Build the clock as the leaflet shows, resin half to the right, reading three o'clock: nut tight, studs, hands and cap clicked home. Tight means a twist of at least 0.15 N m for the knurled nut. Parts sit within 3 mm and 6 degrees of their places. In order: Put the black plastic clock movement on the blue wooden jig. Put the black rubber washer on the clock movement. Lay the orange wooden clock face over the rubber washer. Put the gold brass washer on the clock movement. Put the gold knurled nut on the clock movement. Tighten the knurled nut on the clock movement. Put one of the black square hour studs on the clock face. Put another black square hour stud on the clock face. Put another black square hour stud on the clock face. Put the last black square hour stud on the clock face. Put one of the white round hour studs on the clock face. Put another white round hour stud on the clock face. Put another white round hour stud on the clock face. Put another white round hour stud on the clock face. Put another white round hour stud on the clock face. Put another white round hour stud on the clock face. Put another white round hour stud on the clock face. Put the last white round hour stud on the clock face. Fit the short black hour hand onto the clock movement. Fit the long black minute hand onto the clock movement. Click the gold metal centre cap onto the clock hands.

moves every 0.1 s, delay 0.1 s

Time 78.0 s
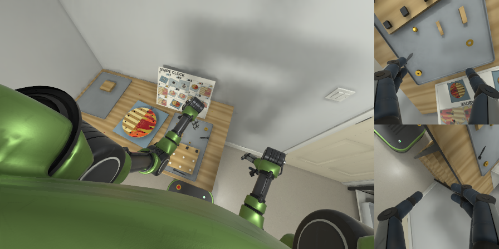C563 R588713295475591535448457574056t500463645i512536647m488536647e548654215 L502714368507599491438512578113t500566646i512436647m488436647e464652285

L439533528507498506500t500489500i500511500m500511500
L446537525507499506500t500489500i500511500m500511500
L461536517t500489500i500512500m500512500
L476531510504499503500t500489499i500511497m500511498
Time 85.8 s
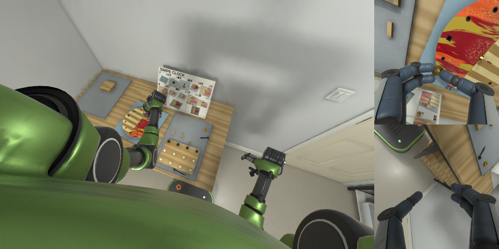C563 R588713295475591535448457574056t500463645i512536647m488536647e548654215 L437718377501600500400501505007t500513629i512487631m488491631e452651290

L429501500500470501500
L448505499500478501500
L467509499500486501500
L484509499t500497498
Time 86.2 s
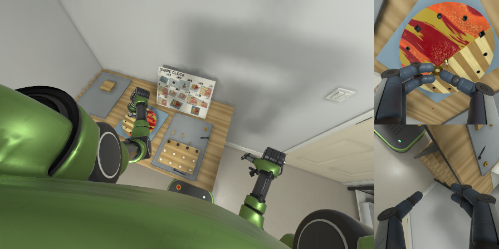C563 R588713295475591535448458574056t500463645i512536647m488536647e548654215 L415719377501600500404500472007t500514629i512487631m488491631e446649298

Lm500501500
hold
hold
Lm500500499
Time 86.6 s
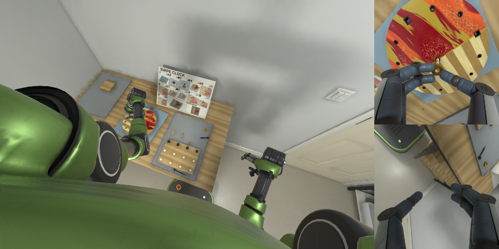C563 R588713295475591535448458574056t500463645i512536647m488536647e548654215 L411721377500600500406500467007t500514629i512487631m488491631e444648300

hold
hold
hold
hold
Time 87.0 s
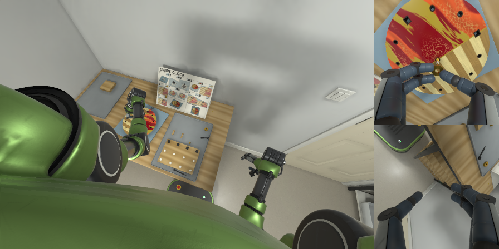C563 R588713295475591534448458574056t500463645i512536647m488536647e548654215 L411721377500600500406500467008t500514629i512487631m488491631e444648300

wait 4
L501499499
hold
hold
L501504497
L501510496500499499500
L501516496
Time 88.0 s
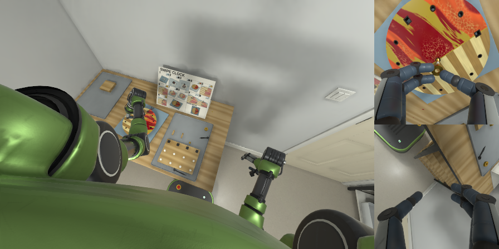C563 R588713295475591534448458574056t500463645i512536647m488536647e548654215 L411722377500600500406500467008t500514629i512487631m488490631e444648300

L501519497
L500521498
L500522498
L500519499
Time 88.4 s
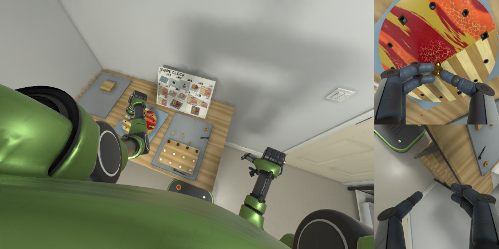C563 R588713295475591535448458574056t500463645i512536647m488536647e548654215 L411728377501600500406500466008t500514629i512487631m488490631e444647301

L500514498
L501509499t500498499i500501499m500502499
hold
Lt500500501i500501500
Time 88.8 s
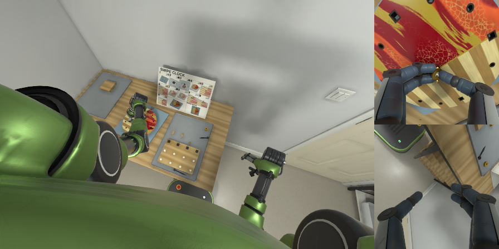C563 R588713296475591535448458574056t500463645i512536647m488536647e548654215 L411732377500600500406500466004t500511627i512490630m488491630e443646303

Lm500502499
Lt500499502
Lt500499501m500502499
L502502498
